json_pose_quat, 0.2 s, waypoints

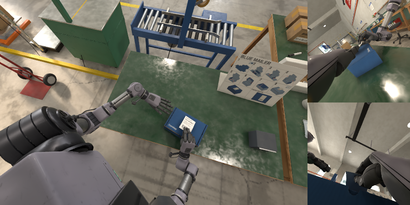R 418 -11 938, 74 66 -10, 15 -3 99, 0, tips 15 42 123, 21 53 125, 5 54 124, -12 43 55, -28 40 50. L 399 210 898, 14 -38 -91, -32 86 -41, 28, tips 55 -104 75, 30 -140 101, 5 -153 101, -20 -144 98, -44 -122 86. Base. Camera 198 41 1696, 25 27 -93, 73 -68 0
{"right": {"position": [0.418, -0.011, 0.938], "rotation": [0.236, 0.343, 0.657, 0.629], "gripper": 0.000, "thumb": [0.015, 0.042, 0.123], "index": [0.021, 0.053, 0.125], "middle": [0.005, 0.054, 0.124], "ring": [-0.012, 0.043, 0.055], "little": [-0.028, 0.040, 0.050]}, "left": {"position": [0.399, 0.210, 0.898], "rotation": [0.036, -0.175, 0.962, -0.205], "gripper": 0.028, "thumb": [0.055, -0.104, 0.075], "index": [0.030, -0.140, 0.101], "middle": [0.005, -0.153, 0.101], "ring": [-0.020, -0.144, 0.098], "little": [-0.044, -0.122, 0.086]}, "base": [0.000, 0.000, 0.000]}

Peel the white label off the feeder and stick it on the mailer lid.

{"right": {"thumb": [0.016, 0.049, 0.121], "index": [0.021, 0.047, 0.123], "middle": [0.005, 0.050, 0.123], "little": [-0.027, 0.040, 0.050]}, "left": {"gripper": 0.027, "index": [0.030, -0.143, 0.097], "middle": [0.005, -0.154, 0.102]}}
